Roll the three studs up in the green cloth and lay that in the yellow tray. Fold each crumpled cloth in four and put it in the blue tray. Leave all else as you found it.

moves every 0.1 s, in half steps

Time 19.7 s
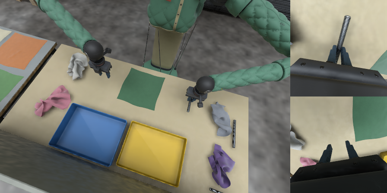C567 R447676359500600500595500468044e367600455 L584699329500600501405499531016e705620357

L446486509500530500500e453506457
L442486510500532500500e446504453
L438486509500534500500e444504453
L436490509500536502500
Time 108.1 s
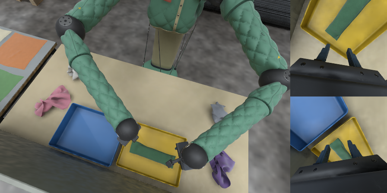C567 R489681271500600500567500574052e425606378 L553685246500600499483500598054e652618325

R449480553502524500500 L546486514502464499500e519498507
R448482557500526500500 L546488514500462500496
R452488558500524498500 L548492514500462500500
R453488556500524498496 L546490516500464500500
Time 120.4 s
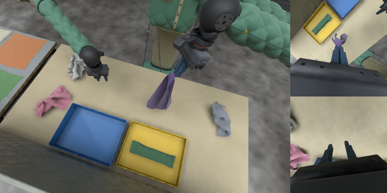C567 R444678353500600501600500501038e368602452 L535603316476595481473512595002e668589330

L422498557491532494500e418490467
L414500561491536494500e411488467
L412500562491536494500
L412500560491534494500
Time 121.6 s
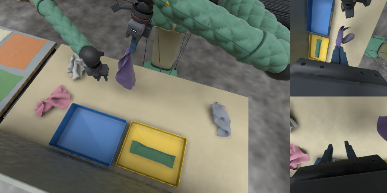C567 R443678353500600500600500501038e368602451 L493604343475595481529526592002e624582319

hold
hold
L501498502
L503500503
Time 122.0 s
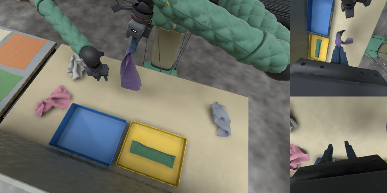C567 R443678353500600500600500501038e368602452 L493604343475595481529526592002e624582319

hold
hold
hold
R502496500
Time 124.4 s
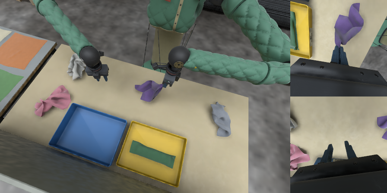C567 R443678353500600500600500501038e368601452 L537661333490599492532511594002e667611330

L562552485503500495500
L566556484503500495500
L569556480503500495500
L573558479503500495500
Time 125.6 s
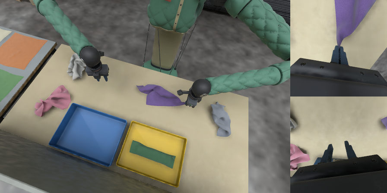C567 R444678352500600501600500501038e368601452 L577696321500600500533500595002e698619350

L522514495500500498500
hold
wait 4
L500496502
hold
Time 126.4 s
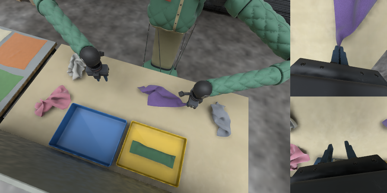C567 R444678352500600501600500501038e368601452 L579697320500600500532500595002e699619351

hold
R508500500500492500497
R517502496500486500500
R522504493500482500500
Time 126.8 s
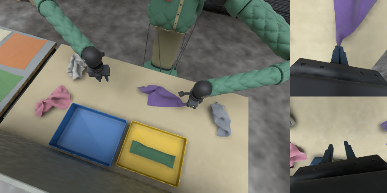C567 R446679352500600501600500508035e369602450 L578697320500600500532500595002e699619351

R525504492500478500500
R527506492500476500500
R529506493500476500500
R531506491500474500500
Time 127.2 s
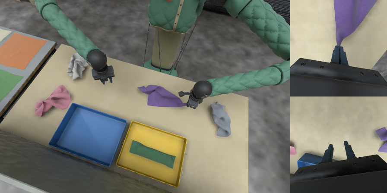C567 R452681349500600501597500526035e370603444 L578697320500600500532500595002e699619351

R532506489498472500500
R534506490498472500500e519502457
R535508490500470500500
R538508489500468500500
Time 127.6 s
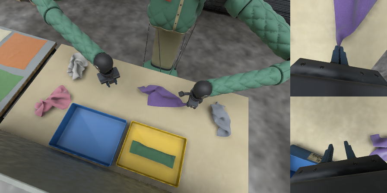C567 R459683347500600501589500547035e373603437 L579697320500600500532500595002e699620351

R538508489500466500500
R540508488500466500500
R540508488500466500500
R540510488498464500500
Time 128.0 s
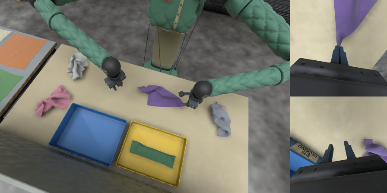C567 R467685344500600501576500565035e377605429 L579697320500600500532500595002e699619351

R540510488498464500500e526504455
R542510488500464500500
R543508486500464500500
R543510486500462500500
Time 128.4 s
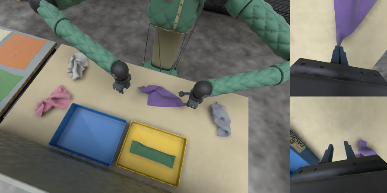C567 R477688340500600501552500585035e383605420 L579697320500600500532500595002e699619351

R540510488500462500497
R542510488500462500500
R542510488498464500500
R540510488498464500500e534506457
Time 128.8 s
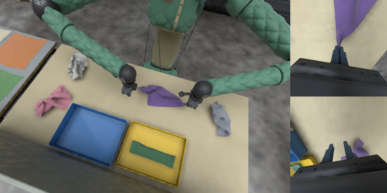C567 R487691337499600500526500597032e388607412 L579697320500600500532500595002e699619351

R540510488500464498500e536504455
R540508488500464498500
R540510489500466500500
R538510487500466500500
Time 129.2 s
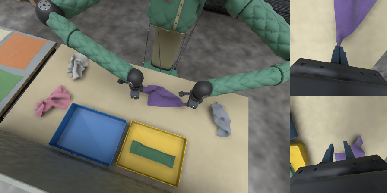C567 R496693333499600501499499600032e395607404 L579697320500600500532500595002e699619351

R538508489498468500500
R535508490498468500500
R534508490500468500500
R534506488500470500500
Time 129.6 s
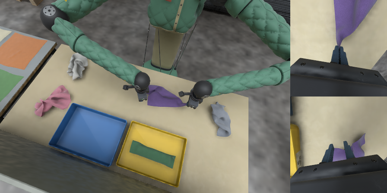C567 R503696330499600501475499597032e400609398 L579697320500600500532500595002e699619351

R534506490500472500500e533506469
R529506491498474500500e530504472
R527504492498476500500e527506476
R524504494500478500500e526512478
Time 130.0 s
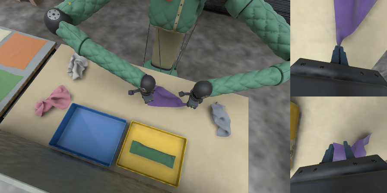C567 R510697328499600500457499590032e406609392 L579697320500600500532500595002e699619351

R522504493500480500500e526508478
R522504495500480500500
R520504495500482500500
R516502496500486500500
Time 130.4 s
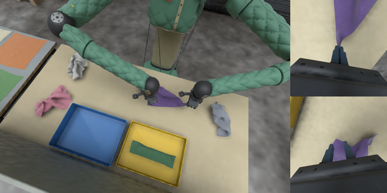C567 R514699326499600501446499584032e410610389 L579697320500600500532500595002e699619351

R511500499498490500500
R506498501498494500500
R501498502
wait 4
R500498502
hold
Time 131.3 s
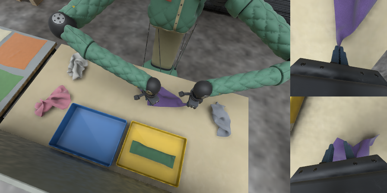C567 R516699325499600500442500581032e412610388 L579697320500600500532500595002e699619351

R498498501
hold
hold
R501510502
R504524501
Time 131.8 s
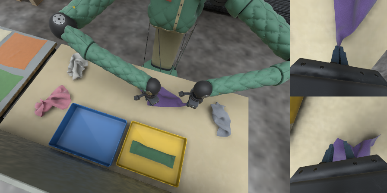C567 R516701325499600500442500581032e412611387 L579697320500600500532500595002e699619351

R506532501
R504532501
R501528502
R500518502
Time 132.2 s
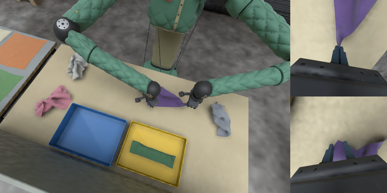C567 R517708325499600500442499581032e413615387 L579697320500600500532500595002e699619351

R499512504
R501508504
R501504502
R500504502500500498497
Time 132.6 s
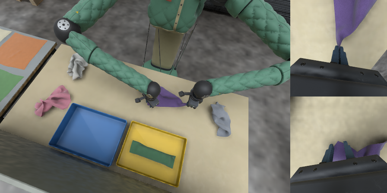C567 R517709325499600500442500581032e414616387 L579697320500600500532500595002e699619351

hold
hold
hold
hold
R499504504500500502495
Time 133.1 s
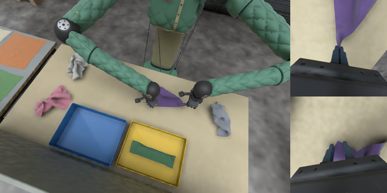C567 R517709325500600500442500581025e413617387 L579697320500600500532500595002e699619351

hold
hold
hold
R499504504500500500495
hold
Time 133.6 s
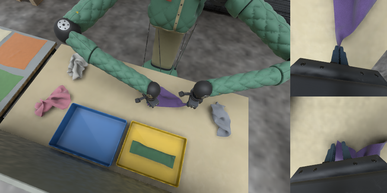C567 R517709325499600500442500581020e414616387 L579697320500600500532500595002e699619351

hold
hold
R499504504500500500494
hold
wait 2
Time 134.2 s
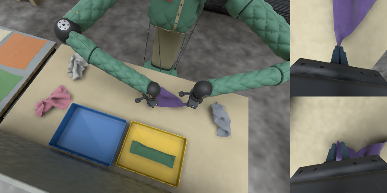C567 R517709325499600500442500581015e414616387 L579697320500600500532500595002e699619351

R499504504500500500494
hold
hold
hold
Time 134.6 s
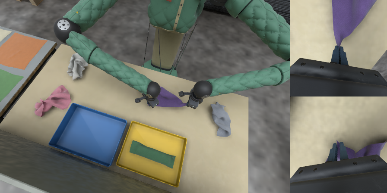C567 R517709325500600500442500581009e414616387 L579697320500600500532500595002e699619351

R499504504502500500497
R499504504502500500505e510502492
hold
hold
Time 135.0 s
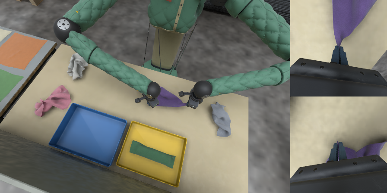C567 R517709325499600500442499581005e414616386 L579697320500600500532500595002e699619351

R499504504500500500495
hold
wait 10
R497504503500500500510
hold
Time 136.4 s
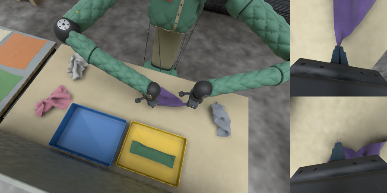C567 R517709325500600500442499581000e414616386 L579697320500600500532500595002e699619351

hold
R500502502
hold
hold
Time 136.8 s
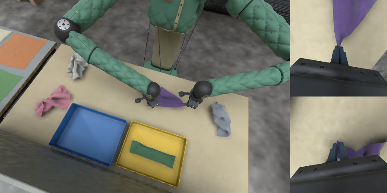C567 R517709325500600501442499581010e414616386 L579697320500600500532500595002e699619351

R499502504498500500510
hold
R497502503
hold
R499502504500500500511
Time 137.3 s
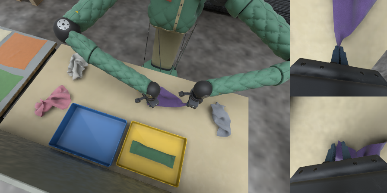C567 R517709325500600500442500581019e414616387 L579697320500600500532500595002e699619351

hold
hold
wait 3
R499496504500492500500
R500490502500486500503
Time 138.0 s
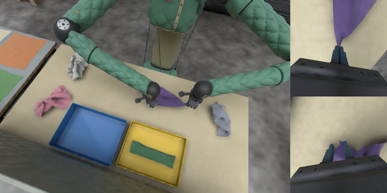C567 R517709325500600500440500580030e414615387 L579697320500600500532500595002e699619351

R500486500500482500500
R502482500500478500500
R504484501500476500500
R504490501500474500500
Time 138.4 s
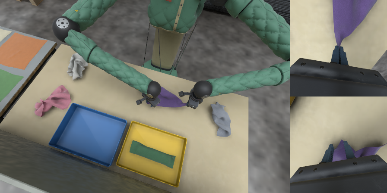C567 R518707325500600500430500571033e414614386 L579697320500600500532500595002e699619351

R504494501500468500500
R504494499500464500500
R504494499500464500503e513492489
R504496499500462500500
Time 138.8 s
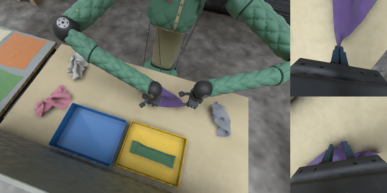C567 R519706324500600500413499549036e415612385 L579697320500600500532500595002e699619351

R504496499498464500500
R504496499498466500500
R502494500500472500500
R502496500500480500500
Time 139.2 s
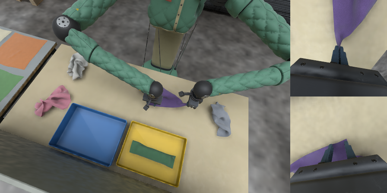C567 R520706324500600500403500526036e416610384 L579697320500600500532500595002e699619351

R500496500500488500500
hold
hold
hold
R499504504
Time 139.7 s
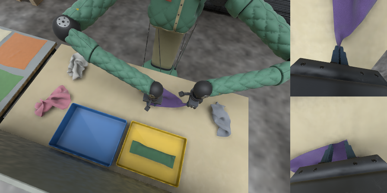C567 R520705323499600500402499521036e417610384 L579697320500600500532500595002e699619351

R497510503
R497512503500498500500
R497512503
R497512503
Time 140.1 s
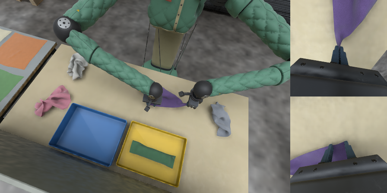C567 R520708323499600500402499520036e417612384 L579697320500600500532500595002e699619351

R497510503
hold
R497504503
hold
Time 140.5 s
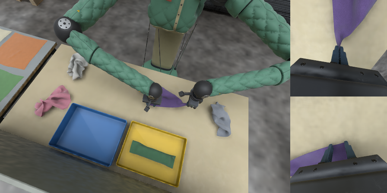C567 R520709323500600500402500520036e417613384 L579697320500600500532500595002e699619351

R497504503500498500497
R497504503500498502509
R497504503500500502504
R499504504
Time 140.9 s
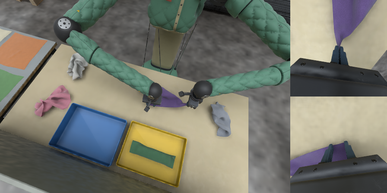C567 R520709323500600500402500519031e416613384 L579697320500600500532500595002e699619351

R501504502500500500490
R501504502
R501504502500500502495
R503504503
